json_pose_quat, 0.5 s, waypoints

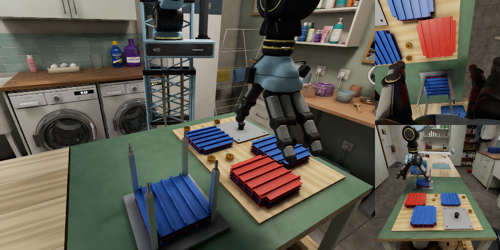R 799 231 191, 0 -1 -100, 97 25 0, 152, tips 0 -92 176, 30 124 157, 0 91 179, -30 121 160. Base. Camera 1213 17 413, -89 7 -44, 7 100 1
{"arm": {"position": [0.799, 0.231, 0.191], "rotation": [0.002, 0.613, 0.790, -0.003], "gripper": 0.152, "thumb": [0.000, -0.092, 0.176], "index": [0.030, 0.124, 0.157], "middle": [0.000, 0.091, 0.179], "ring": [-0.030, 0.121, 0.160]}, "base": [0.000, 0.000, 0.000]}

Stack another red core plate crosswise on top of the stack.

{"arm": {"position": [0.785, 0.274, 0.093], "rotation": [0.001, 0.544, 0.839, 0.003], "index": [0.030, 0.125, 0.157], "middle": [0.000, 0.090, 0.179], "ring": [-0.030, 0.124, 0.157]}}
